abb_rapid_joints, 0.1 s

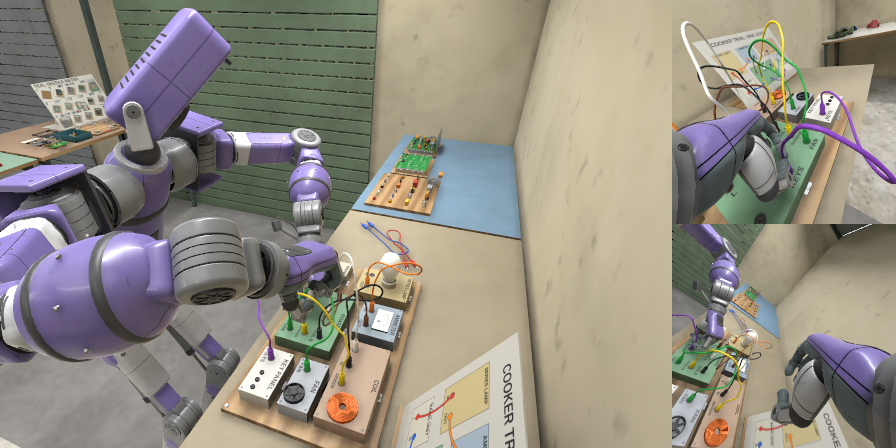R joints 128 56 -81 82 129 -65 -53, 579 -192 318, 22 24 -95, 24 93 29, 13, tips 17 27 106, 17 67 107, 6 44 75, -10 40 66. L joints 107 56 -101 123 65 -33 40, 426 54 57, -18 -29 -94, -77 64 -5, 0, tips 17 -36 107, 20 -52 109, 7 -45 62, -10 -43 55. Torso joints 401. Base. Camera 744 -580 694, -30 81 -50, 94 35 1
T_ROB_R: MoveAbsJ [127.9,56.1,-81.1,81.5,128.6,-65.4,-53.3], vmax, fine, tool0;
T_ROB_R: g_MoveTo 12.8;
T_ROB_R: Set_thumb [16.9,27.3,105.6];
T_ROB_R: Set_index [17.4,66.8,107.4];
T_ROB_R: Set_middle [6.2,43.5,74.7];
T_ROB_R: Set_ring [-9.8,40.4,66.4];
T_ROB_L: MoveAbsJ [107.0,56.2,-101.1,122.5,64.9,-33.0,40.3], vmax, fine, tool0;
T_ROB_L: g_MoveTo 0.0;
T_ROB_L: Set_thumb [17.1,-36.3,106.7];
T_ROB_L: Set_index [20.3,-52.4,109.0];
T_ROB_L: Set_middle [6.9,-45.1,62.3];
T_ROB_L: Set_ring [-10.2,-43.4,55.2];
Set_torso [401.4];
Set_base [0.0,0.0,0.0];

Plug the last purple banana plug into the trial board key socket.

T_ROB_R: MoveAbsJ [128.3,56.6,-81.3,82.4,128.2,-65.3,-51.7], vmax, fine, tool0;
T_ROB_R: g_MoveTo 13.0;
T_ROB_R: Set_thumb [16.9,27.2,105.7];
T_ROB_R: Set_middle [6.2,43.6,74.9];
T_ROB_R: Set_ring [-9.8,40.4,66.7];
T_ROB_L: MoveAbsJ [107.0,56.2,-101.1,122.6,64.8,-33.1,40.4], vmax, fine, tool0;
T_ROB_L: g_MoveTo 0.5;
T_ROB_L: Set_thumb [18.7,-46.4,100.9];
T_ROB_L: Set_index [21.3,-42.4,101.8];
T_ROB_L: Set_middle [6.9,-45.2,62.2];
T_ROB_L: Set_ring [-10.2,-43.0,55.6];
Set_base [-0.1,0.0,0.0];
